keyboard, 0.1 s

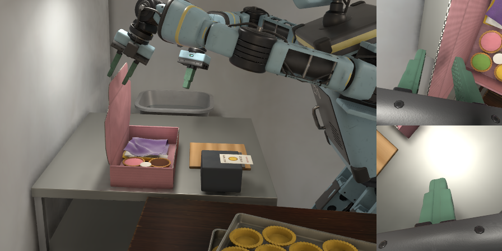R 6 406 1519, -26 91 -33, -80 -1 60, 0. L -192 299 1193, -47 88 2, 88 47 -3, 36. Base. Camera 580, 1 35 94, 100 -3 0

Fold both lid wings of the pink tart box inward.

L> a1 f3
